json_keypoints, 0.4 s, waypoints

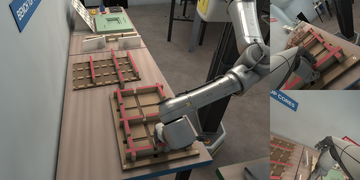R 597 -108 1356, 0 0 -100, 100 0 0, 104, tips 9 -10 133, 25 112 135, 7 113 135, -11 113 131. L 341 695 883, 3 3 -100, -24 97 2, 14, tips 16 -34 134, 25 -64 135, 6 -64 135, -11 -63 131. Base. Camera 428 1145 1526, 5 -78 -63, -100 -6 -1
{"right": {"points": [597.5, -108.2, 1476.5, 535.3, -108.5, 1356.6, 659.0, -108.5, 1356.3], "thumb": [8.8, -10.0, 133.1], "index": [24.9, 112.2, 134.9], "middle": [6.5, 112.7, 135.3], "ring": [-11.4, 113.1, 131.3]}, "left": {"points": [337.2, 691.8, 1003.0, 336.6, 711.9, 883.5, 344.7, 679.0, 882.8], "thumb": [15.8, -33.8, 134.0], "index": [25.0, -64.1, 134.9], "middle": [5.9, -63.7, 134.7], "ring": [-11.1, -63.2, 130.6]}, "base": [0.0, 0.0, 0.000]}

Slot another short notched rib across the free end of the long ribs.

{"right": {"points": [596.7, -109.5, 1476.5, 534.6, -109.5, 1356.7, 658.3, -109.5, 1356.4]}, "left": {"points": [337.4, 689.1, 1040.0, 335.1, 715.8, 920.7, 346.6, 670.0, 919.6], "thumb": [14.8, -27.7, 133.9], "index": [25.0, -71.3, 135.0], "middle": [5.9, -71.8, 134.6], "ring": [-11.1, -71.5, 130.7]}, "base": [0.1, -0.1, 0.000]}
